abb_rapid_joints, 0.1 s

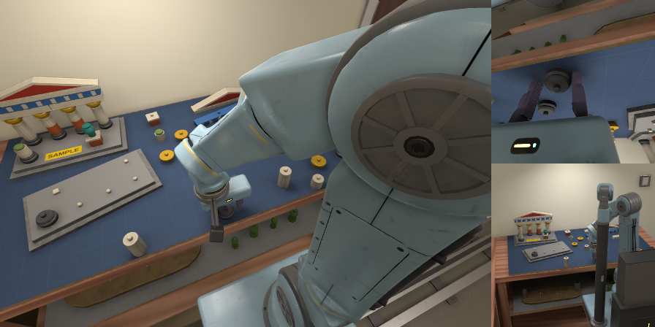R joints 3 -4 28 143 -10 47 11, 289 111 24, 0 0 -100, 1 100 0, 50. Torso joints 380. Base. Camera 12 155 505, 61 -25 -75, -39 -92 0
MoveAbsJ [3.5,-3.6,28.1,142.9,-9.5,47.0,10.6], vmax, fine, tool0;
g_MoveTo 49.7;
Set_torso [380.0];
Set_base [0.0,0.0,0.0];

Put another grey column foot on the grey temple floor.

MoveAbsJ [3.6,-3.7,27.9,143.1,-9.4,46.9,10.3], vmax, fine, tool0;
g_MoveTo 26.0;
